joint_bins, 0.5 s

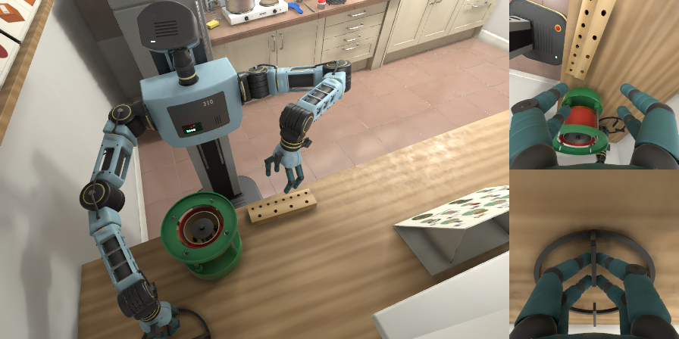R joints 74 31 -84 45 -101 70 105, 643 -305 750, 16 0 -99, -1 100 0, 0, tips 19 -8 131, 19 8 131, -19 8 131, -19 -8 131. L joints 105 60 -89 117 -73 86 75, 427 171 978, 7 -23 -97, 95 30 -1, 69, tips 19 43 131, 19 -43 131, -19 -43 131, -19 43 131. Torso joints 608. Base. Camera 881 -27 1650, -61 15 -78, 35 93 -9

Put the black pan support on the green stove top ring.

146 145 133 156 133 151 111 0 128 132 125 128 122 123 128 123 122 128 134 122 128 128 128 129 128 128 128 160 128 128 128 128 128 128 128 128 128 128 128 128 128 128 128 128
